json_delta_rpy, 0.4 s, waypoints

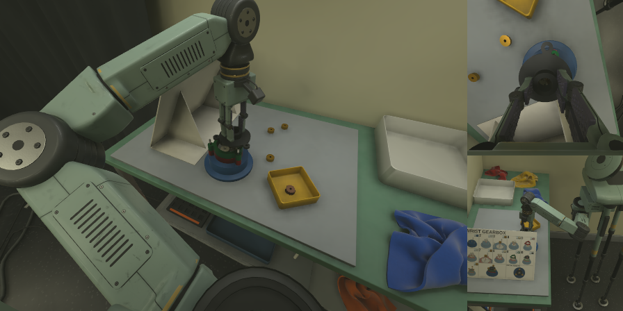R 624 149 152, 0 0 -100, -84 54 0, 37. Base. Head 18 45. Camera 233 25 460, 67 22 -71, 31 -95 0

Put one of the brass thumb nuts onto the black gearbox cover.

{"arm": {"position": {"x": -2.1, "y": 19.4, "z": -3.1}, "rotation": {"roll": 0.0, "pitch": 0.0, "yaw": -2.3}, "grip": 0.25}, "base": {"forward": 0.0, "left": 0.2, "turn_left": 0.0}, "head": {"pan": -0.1, "tilt": 0.0}}
